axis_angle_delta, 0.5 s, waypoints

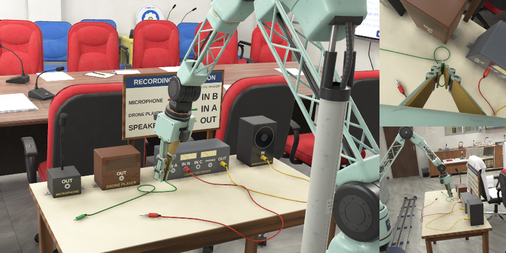R 802 203 76, 21 12 -97, 43 -90 -1, 10. Base. Camera -739 888 780, 85 -44 -29, -44 -90 5

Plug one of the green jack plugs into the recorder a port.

position: 1.8 -8.2 -0.1; rotation: 0.04 -0.27 -0.96 23.1; gripper: 0.0
base: 0.0 0.0 0.0
